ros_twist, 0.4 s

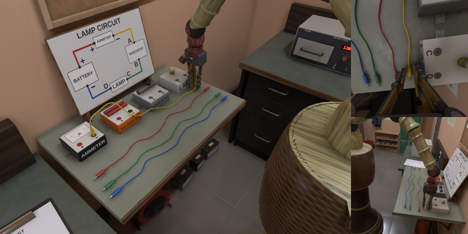R 690 -286 33, -1 -6 -100, 100 -8 -1, 21. Base. Camera 112 548 710, 48 -57 -66, -76 -64 0

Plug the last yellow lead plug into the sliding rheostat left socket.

twist: {linear: {x: -0.001, y: 0.001, z: -0.028}, angular: {x: 0.00, y: 0.00, z: 0.00}}
gripper: {position: 0.021}
cmd_vel: {linear: {x: 0.000, y: 0.000}, angular: {z: 0.000}}
